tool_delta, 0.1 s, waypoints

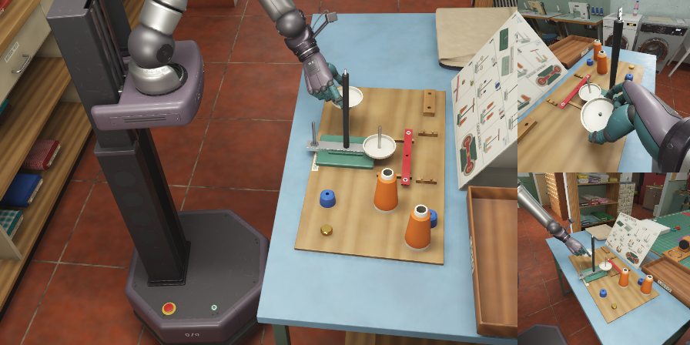R 109 1055 1239, 58 81 -3, -6 0 -100, 55, tips 15 -1 124, 15 92 125, 6 45 62, -11 42 56, -22 42 51. Base. Camera 1186, -8 73 68, 99 11 0

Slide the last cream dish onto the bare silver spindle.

R463555441476499534484t501513501i501488501m500499501r500500500l501499501 B500500500
